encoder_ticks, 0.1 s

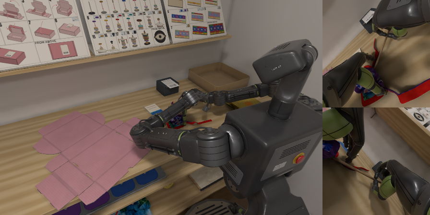R joints 79 35 -101 102 -2 -41 81, 595 -32 789, 56 17 -81, 66 50 56, 0, tips 19 37 106, 22 52 108, 7 45 63, -10 42 56, -22 42 51. L joints 63 28 -70 110 33 -93 73, 496 66 763, 0 -1 -100, -100 -4 0, 96, tips 15 9 123, 20 -106 124, 4 -133 118, -15 -128 112, -34 -116 94. Torso joints 264. Base. Camera -291 546 1466, 75 -34 -57, -40 -91 2
2948,2451,905,3211,2029,1587,2971,0,19,37,106,22,52,108,7,45,63,-10,42,56,-22,42,51,2765,2365,1249,3301,2427,984,2875,96,15,9,123,20,-106,124,4,-133,118,-15,-128,112,-34,-116,94,264,0,0,2048

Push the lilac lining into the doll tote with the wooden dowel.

2949,2451,904,3209,2029,1588,2971,0,20,45,102,21,45,104,7,45,63,-10,43,56,-22,42,51,2763,2365,1246,3299,2426,987,2874,96,15,7,123,21,-106,124,4,-132,118,-15,-128,112,-34,-117,93,264,0,0,2048
